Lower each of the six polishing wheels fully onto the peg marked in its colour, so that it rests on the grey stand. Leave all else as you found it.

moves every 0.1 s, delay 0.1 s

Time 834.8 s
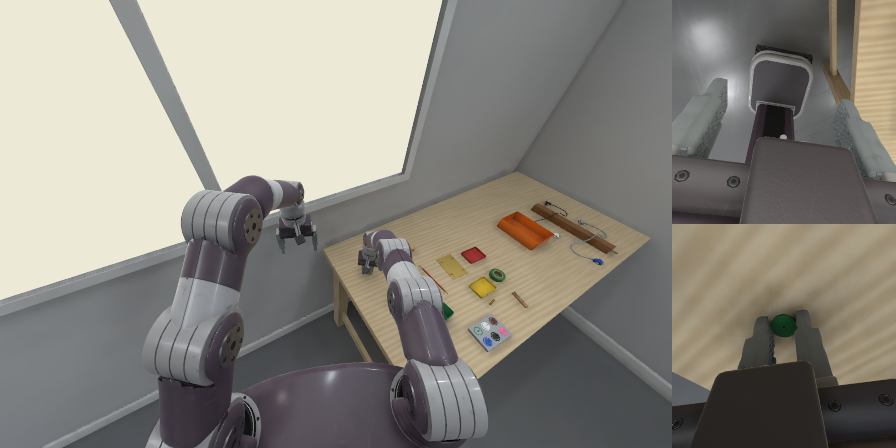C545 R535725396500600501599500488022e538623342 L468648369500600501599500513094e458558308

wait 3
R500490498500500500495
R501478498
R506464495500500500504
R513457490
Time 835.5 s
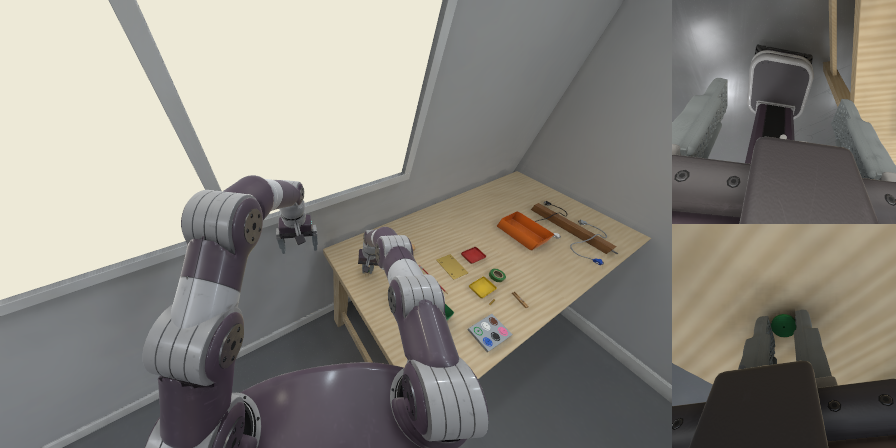C545 R535721396500600501599500488021e538619342 L468648369500600501599500513094e458558308

R524459482
R533467475
R540479471
R544489469
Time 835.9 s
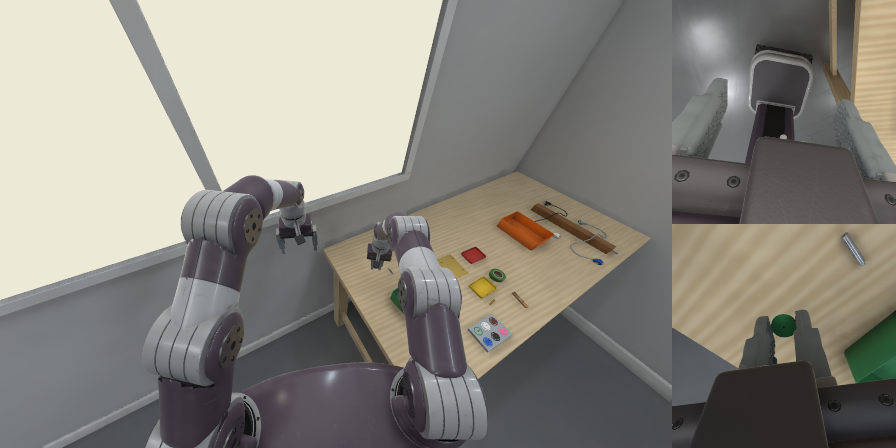C545 R545705390499600502599501488021e544598340 L468648369500600501599500513094e458558308

R545495468
R545497468
R545498467
R545499467
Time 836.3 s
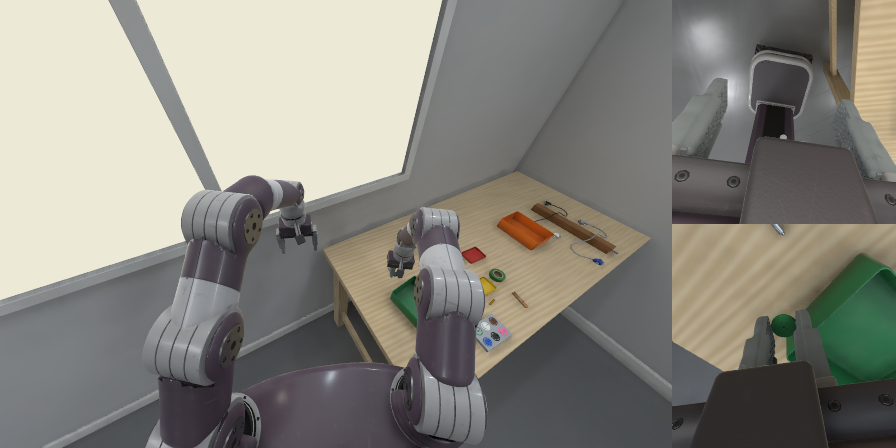C545 R563703377499600501599501488021e556590335 L468648369500600501599500513094e458558308

R545499467
R545499467e532493489 Le500502501
R545498468
R545499468
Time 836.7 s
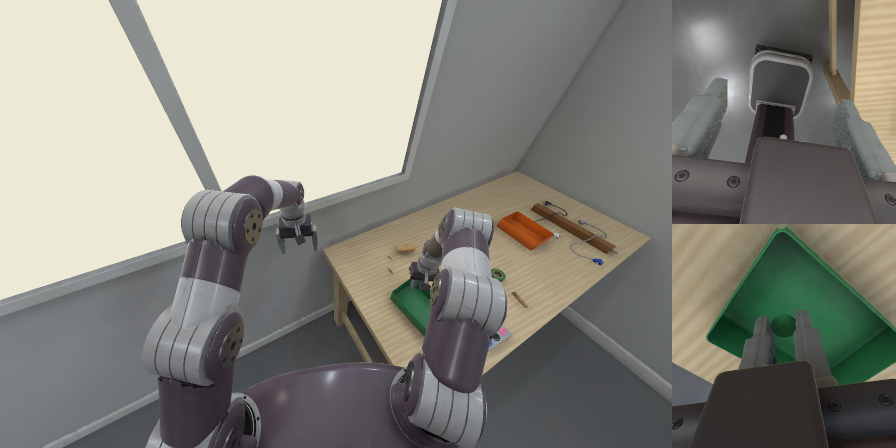C545 R583703364499600501599501488021e569586330 L468648369500600501599500513094e458558308

R545499468
R545499468
R544498468
R545499467
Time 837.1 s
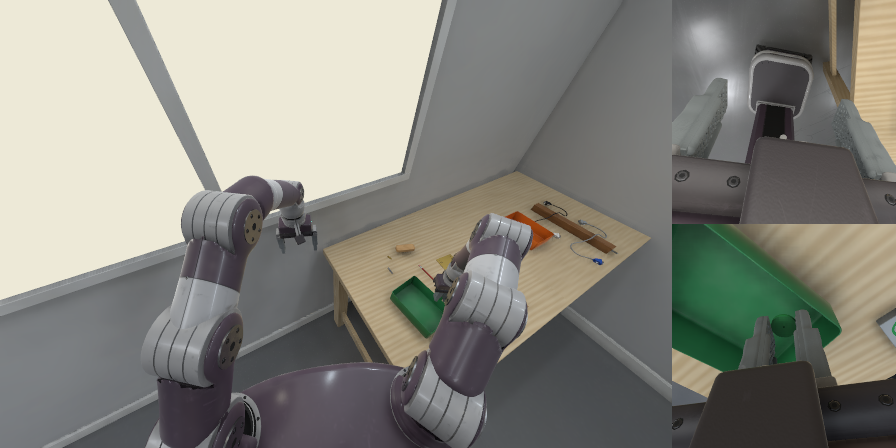C545 R602703351500600501599501488021e583585322 L468648369500600501599500513094e458558308

R545499467
R545500468
R543505469
R540511472
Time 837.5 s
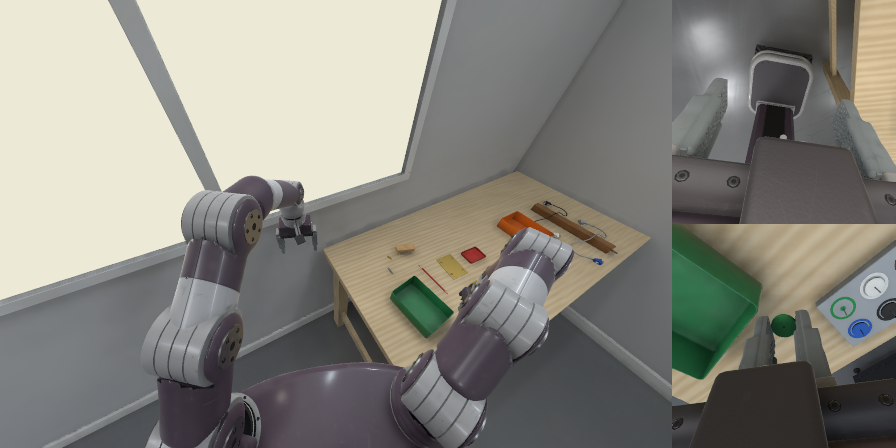C545 R621703337500600501599501488021e595586312 L468648369500600501599500513094e457558308

R530521479
R518526486
R508523493
R502516497
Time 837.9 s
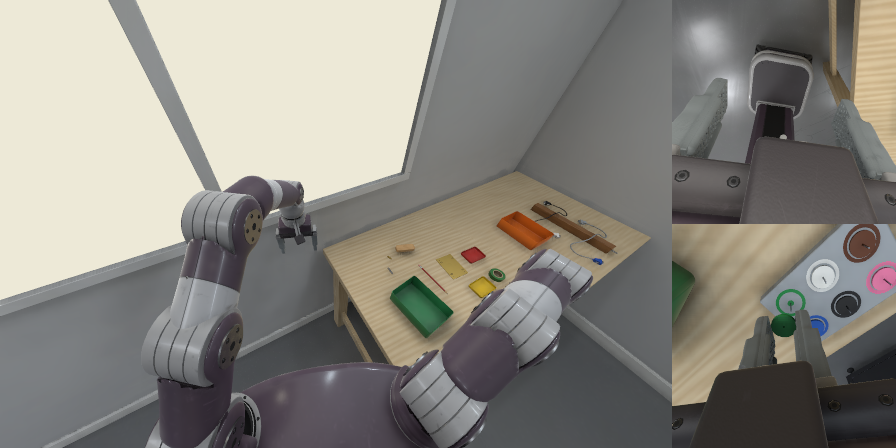C545 R634711329499600500599501488021e603596307 L468648369500600501599500513094e457558308

R500508499500500500500
hold
hold
hold
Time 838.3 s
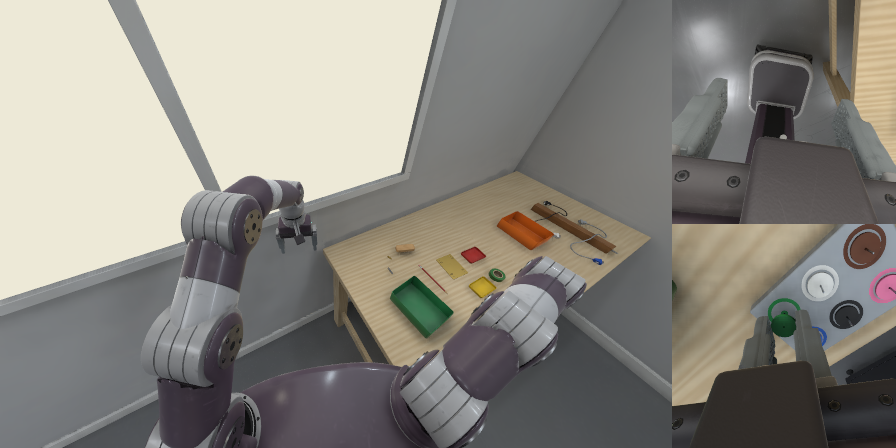C545 R635716328500600500599500488021e604600307 L468648369500600501599500513094e457558308

R499501498
R499502498
R499502498
R499502499
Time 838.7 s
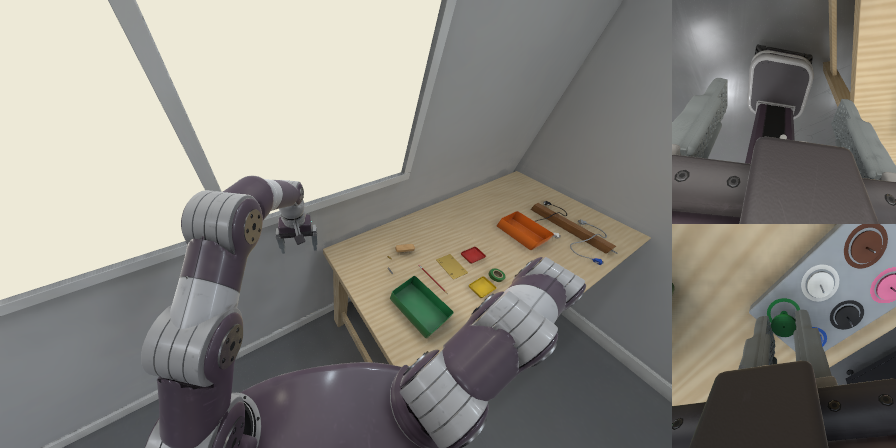C545 R635717328500600500599500488021e604601307 L468648369500600501599500513094e457558308

hold
hold
hold
R499501499
R499504499
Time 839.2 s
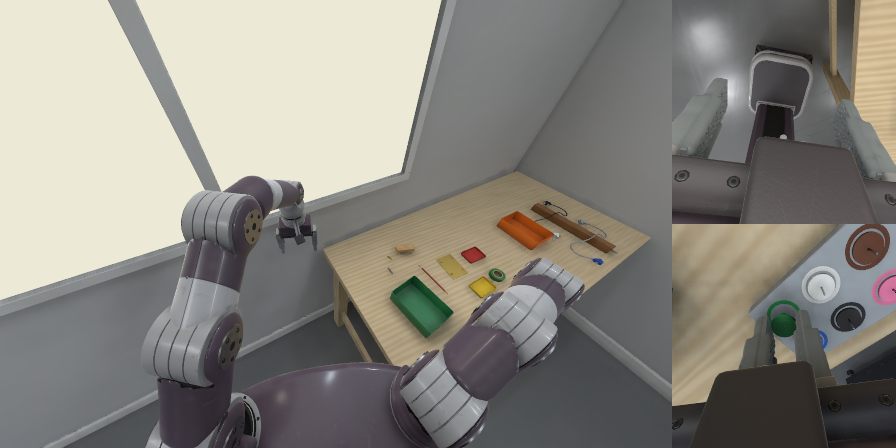C545 R635718328500600500599500488021e604601307 L468648369500600501599500513094e457558308

R499506499
R499506499
R499505499
R499502499
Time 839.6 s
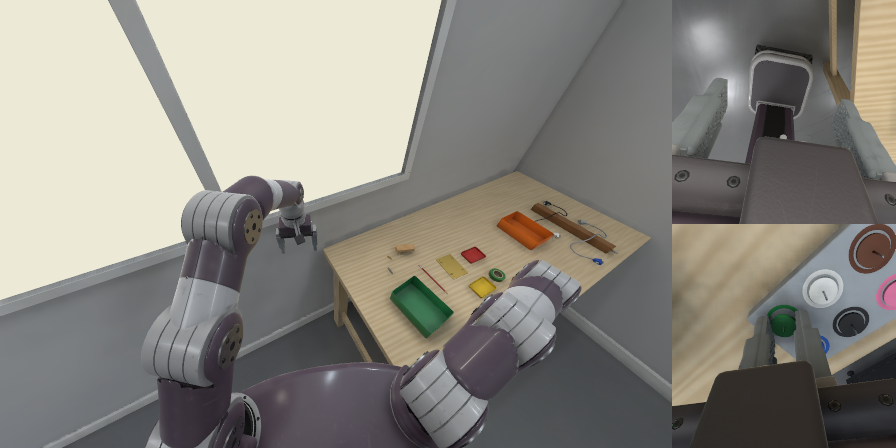C545 R635720328500600500599500488021e605604307 L468648369500600501599500513094e457558308

R499500499
hold
hold
R499499499500500500510
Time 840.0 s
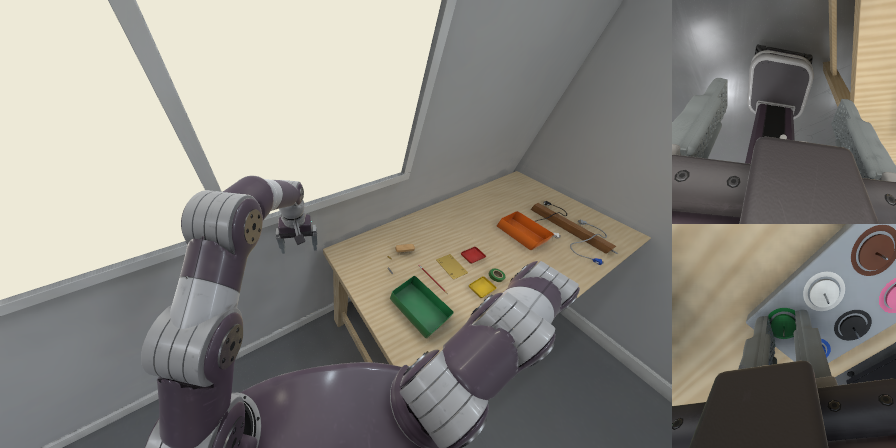C545 R635721328500600500599500488021e605605307 L468648369500600501599500513094e457558308

R499499499500500500507
hold
hold
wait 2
R500490499
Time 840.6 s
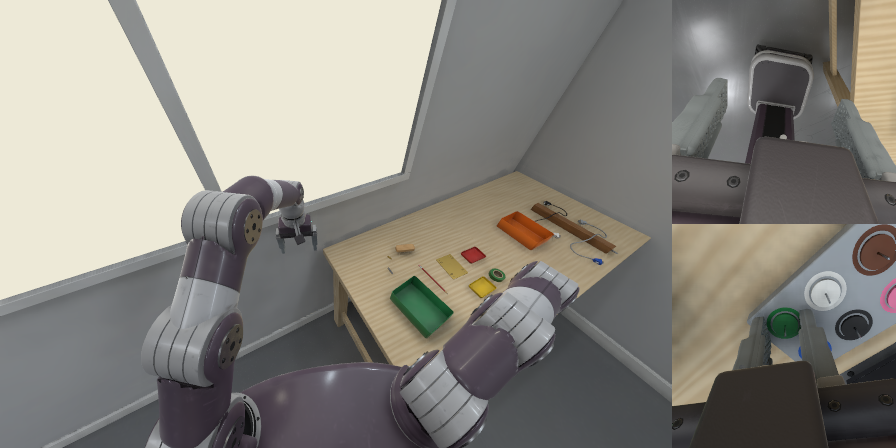C545 R635721328500600500599500488028e605605307 L468648369500600501599500513094e457558308

R500479499500500500540
R500465499500500500540
R501455498500500500540
R505450496500500500530
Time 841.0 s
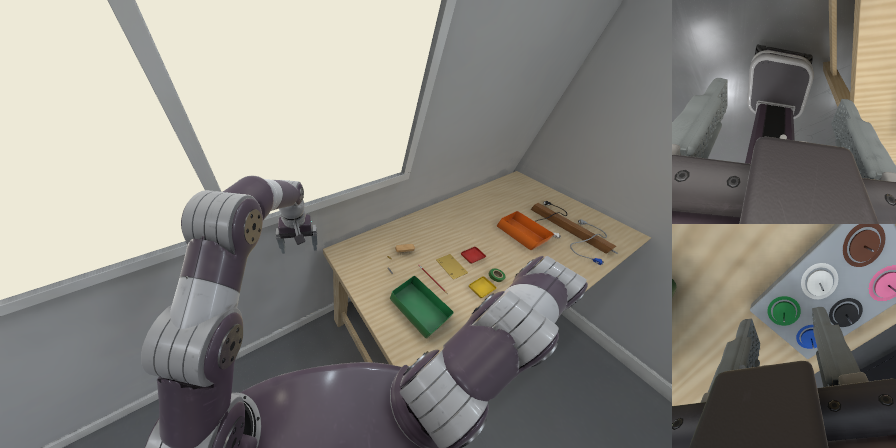C545 R635713328500600500599500488064e603598306 L468648369500600501599500513094e457558308

R509453493
R516467489
R522482486
R521493488
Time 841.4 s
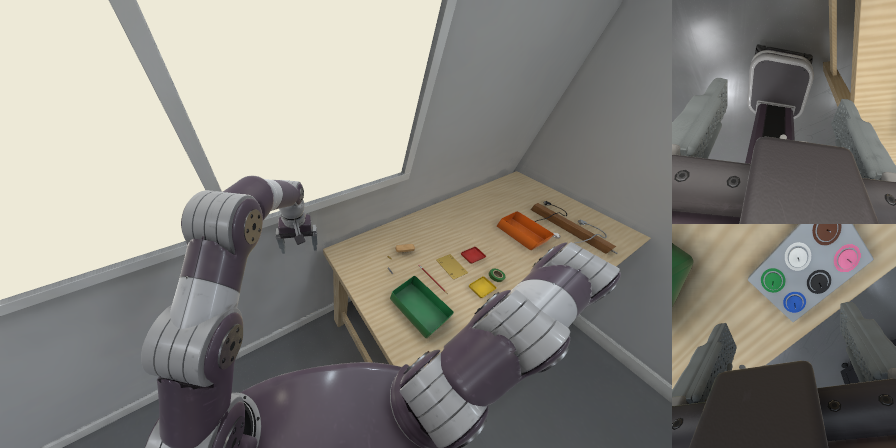C545 R639695325500600500599500488094e602584302 L468648369500600501599500513094e458558308

R515498491
R506499494
hold
R499498499
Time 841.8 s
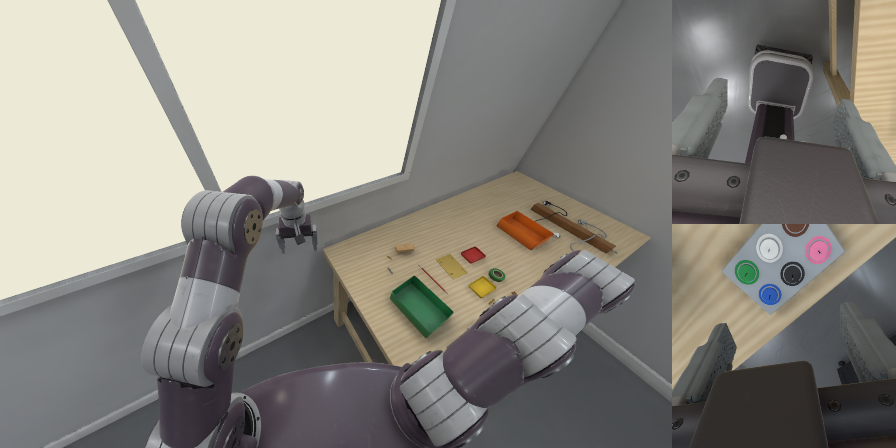C545 R645694322499600500599501488094e604585299 L468648369500600501599500513094e457558308

hold
hold
hold
hold
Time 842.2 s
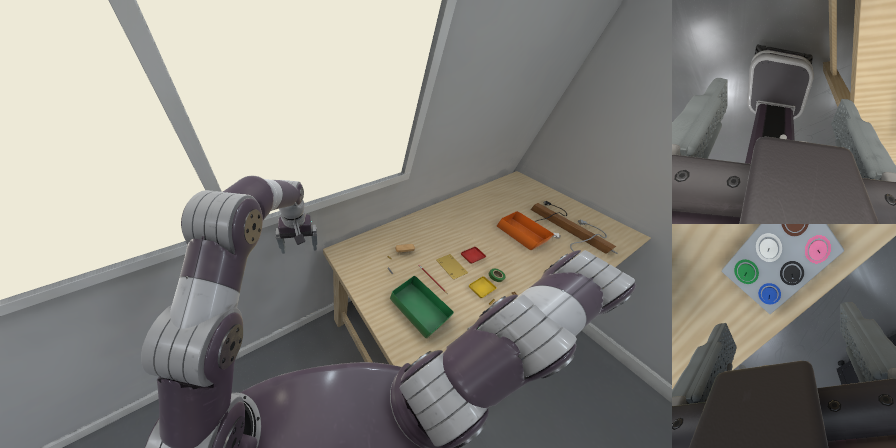C545 R645694322500600500599500488094e605585299 L468648369500600501599500513094e457558308

hold
hold
hold
hold
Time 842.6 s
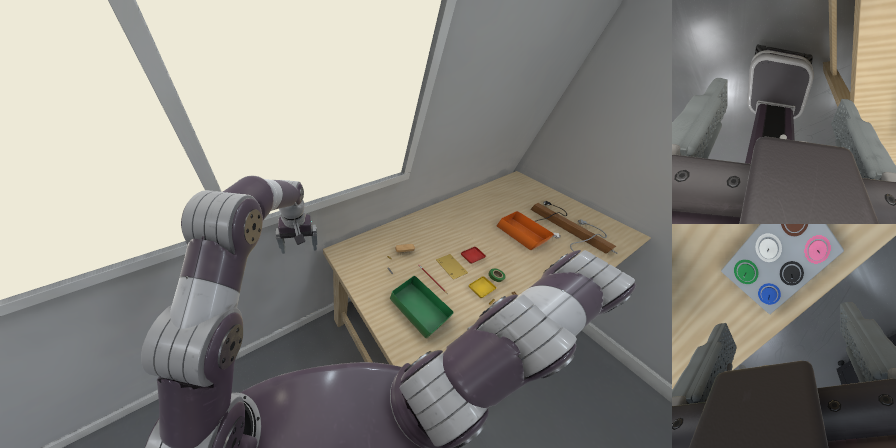C545 R645694322500600500599500488094e605585299 L468648369500600501599500513094e457558308

hold
hold
hold
hold
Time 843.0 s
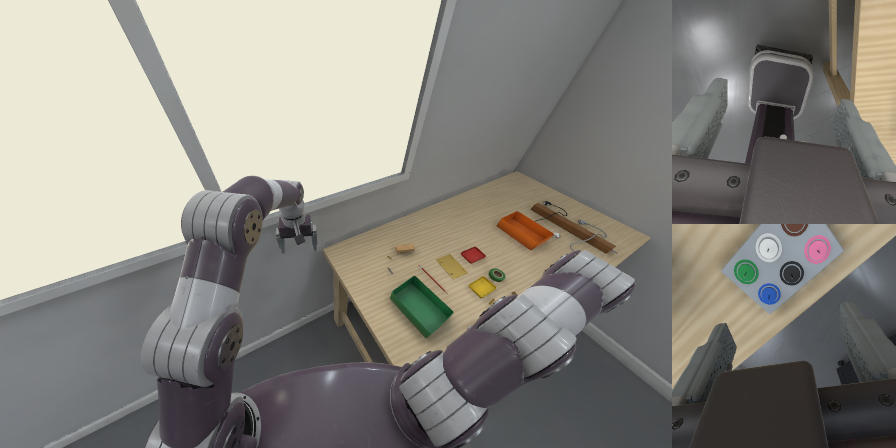C545 R645694322500600500599500488094e605585299 L468648369500600501599500513094e457558308

done
